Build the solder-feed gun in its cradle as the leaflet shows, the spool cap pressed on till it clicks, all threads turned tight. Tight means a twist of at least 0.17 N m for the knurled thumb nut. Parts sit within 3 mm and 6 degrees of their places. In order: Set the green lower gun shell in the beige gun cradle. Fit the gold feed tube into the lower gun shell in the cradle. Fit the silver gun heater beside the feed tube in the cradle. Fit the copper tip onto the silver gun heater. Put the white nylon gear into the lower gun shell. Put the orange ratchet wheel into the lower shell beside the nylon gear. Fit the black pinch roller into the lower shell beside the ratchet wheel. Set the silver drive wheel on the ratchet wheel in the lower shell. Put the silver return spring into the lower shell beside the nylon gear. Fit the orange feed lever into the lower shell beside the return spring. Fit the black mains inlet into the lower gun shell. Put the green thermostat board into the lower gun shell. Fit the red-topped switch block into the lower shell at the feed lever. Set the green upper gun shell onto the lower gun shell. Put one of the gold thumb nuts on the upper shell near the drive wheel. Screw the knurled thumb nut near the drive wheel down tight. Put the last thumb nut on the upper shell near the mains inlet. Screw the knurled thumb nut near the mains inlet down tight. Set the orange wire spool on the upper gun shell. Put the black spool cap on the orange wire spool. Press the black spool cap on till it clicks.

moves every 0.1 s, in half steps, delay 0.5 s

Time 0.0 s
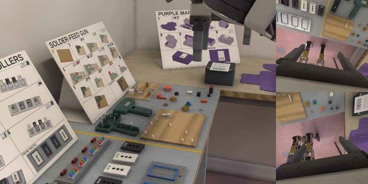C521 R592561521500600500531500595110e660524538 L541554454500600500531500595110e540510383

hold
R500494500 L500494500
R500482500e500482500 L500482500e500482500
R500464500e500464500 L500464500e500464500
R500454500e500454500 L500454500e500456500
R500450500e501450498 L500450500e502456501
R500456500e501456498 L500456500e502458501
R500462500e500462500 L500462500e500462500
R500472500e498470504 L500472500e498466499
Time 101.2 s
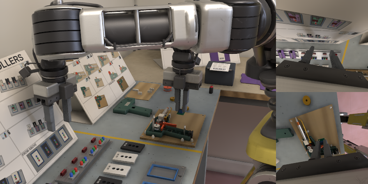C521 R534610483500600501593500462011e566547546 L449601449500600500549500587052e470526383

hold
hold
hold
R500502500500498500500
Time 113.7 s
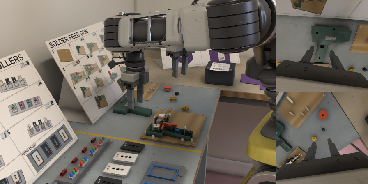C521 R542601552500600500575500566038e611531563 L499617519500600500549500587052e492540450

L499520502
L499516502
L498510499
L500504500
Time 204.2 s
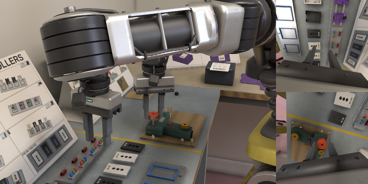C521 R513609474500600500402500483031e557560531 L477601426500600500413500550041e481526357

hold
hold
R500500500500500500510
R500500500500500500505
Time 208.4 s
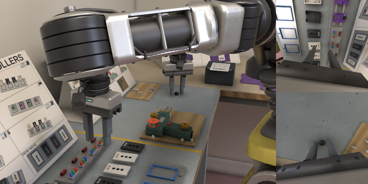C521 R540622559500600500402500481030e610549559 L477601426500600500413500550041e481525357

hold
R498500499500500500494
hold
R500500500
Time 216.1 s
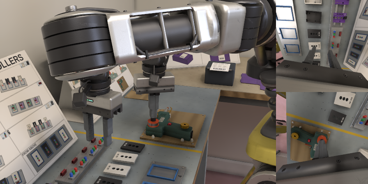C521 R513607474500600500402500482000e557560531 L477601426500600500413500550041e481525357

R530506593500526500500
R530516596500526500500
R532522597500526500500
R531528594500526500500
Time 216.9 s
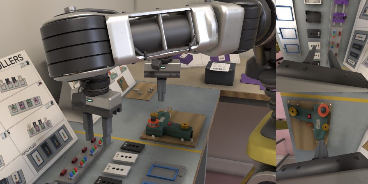C521 R522605502500600500400500509000e577556549 L477601426500600500413500550041e481526357

R506544516501510498500
R502526501
R500510500
hold
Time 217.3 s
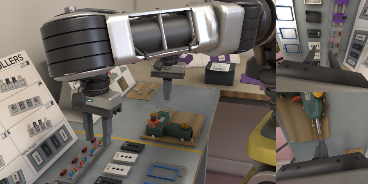C521 R528614521500600499404500528000e592557554 L477601426500600500413500550041e481526357

hold
R498500495
R498500490
R496500489
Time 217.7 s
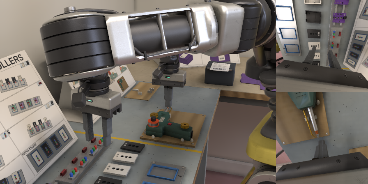C521 R529620523501600500405501533000e593559554 L477601426500600500413500550041e481526357

R496500489
R497500492
R498500495
R500500496
R499500497
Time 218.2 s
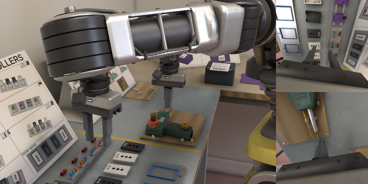C521 R528620521500600500405500533000e592560553 L477601426500600500413500550041e481526357

R500500500
R502500505
R502500510
R502500510
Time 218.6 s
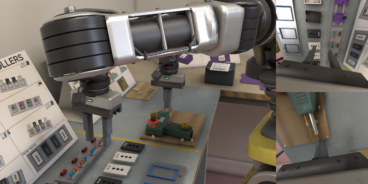C521 R528620520500600500405501533000e592560553 L477601426500600500413500550041e481526357

R502500505
hold
hold
R500474500
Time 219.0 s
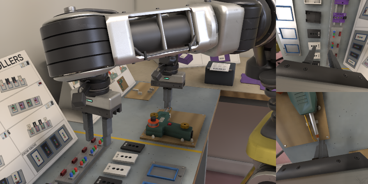C521 R528620520501600500405501533000e592560553 L477601426500600500413500550041e481526357

R502446501500500500540
R508420502501500503540
R519406502500500500538e509458519
R528402506e514454522
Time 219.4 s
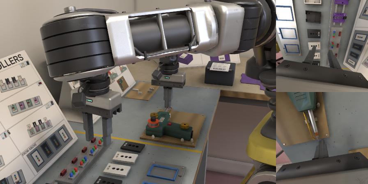C521 R528620521500600500405501533000e593560553 L477601426500600500413500550041e481526357

R532412506e519460520
R533436504
R527460504
R514482502
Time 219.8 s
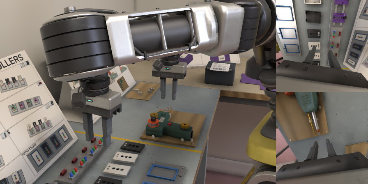C521 R530607521499600500405499533049e594553556 L477601426500600500413500550041e481525357

hold
hold
hold
hold
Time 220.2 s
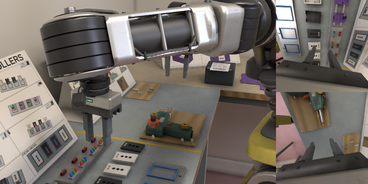C521 R537590523500600500405500533049e598546560 L477601426500600500413500550041e481526357

hold
hold
hold
hold
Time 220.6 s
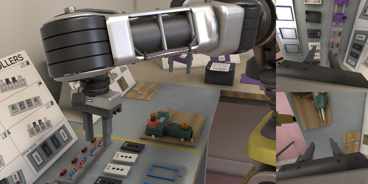C521 R538588523500600500405500533049e598546560 L477601426500600500413500550041e481526357

hold
hold
hold
hold
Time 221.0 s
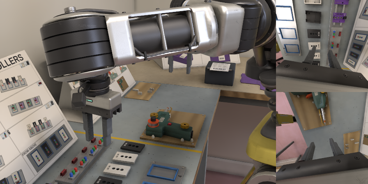C521 R538588523500600500405500533049e598546560 L477601426500600500413500550041e481526357

hold
hold
hold
hold
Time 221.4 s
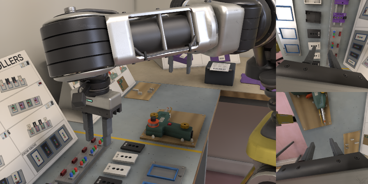C521 R538588523500600500405500533049e598546560 L477601426500600500413500550041e481526357

done
